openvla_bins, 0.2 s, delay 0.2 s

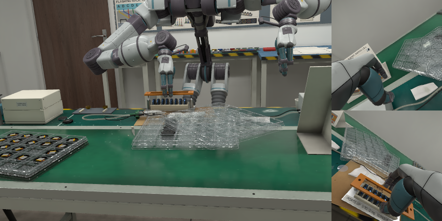R 15 -86 1578, 6 96 27, -17 28 -95, 42, tips 21 23 153, 34 85 154, 10 86 154. L 453 -158 1318, 6 96 26, 18 -27 95, 30, tips 22 -23 153, 22 -93 155, 9 -54 92. Base. Camera 441, -6 -96 -27

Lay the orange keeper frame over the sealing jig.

128 129 128 126 130 128 59 128 128 128 128 128 128 128 128 128 128 128 128 128 128 128 64 128 128 128 128 128 128 128 128 128 128 128 128
